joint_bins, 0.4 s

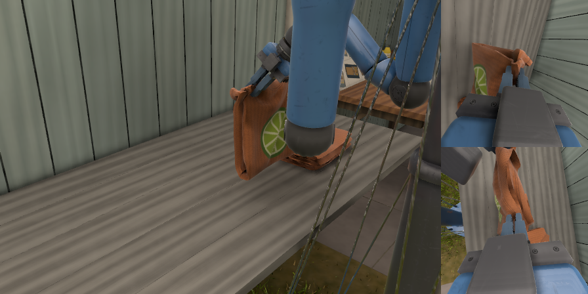R joints 10 -10 138 42 -113 -85, 373 -130 329, 22 59 -78, 96 2 29, 8. L joints -56 -4 131 -44 -115 130, 365 40 326, 56 29 -78, 81 2 59, 13. Torso joints 836. Base. Camera -303 861 652, 63 -65 -42, -72 -69 0

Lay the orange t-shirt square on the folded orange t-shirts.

129 128 128 128 128 128 15 128 128 128 128 128 128 22 128 128 127 128
